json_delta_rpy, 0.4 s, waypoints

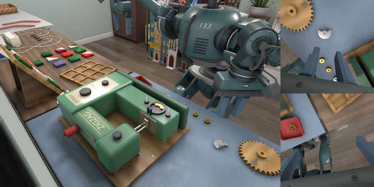R 347 -230 236, 0 0 -100, 0 -100 0, 110. L 322 357 136, 0 0 -100, 84 -54 1, 30. Base. Camera 723 543 471, -42 -69 -58, -85 53 -1

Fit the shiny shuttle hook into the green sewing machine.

{"right": {"position": {"x": 0.1, "y": -0.1, "z": -0.1}}, "left": {"position": {"x": -1.9, "y": 17.6, "z": -81.3}, "rotation": {"roll": 0.3, "pitch": 0.1, "yaw": 0.9}}, "base": {"forward": -0.1, "left": 0.0, "turn_left": 0.0}}
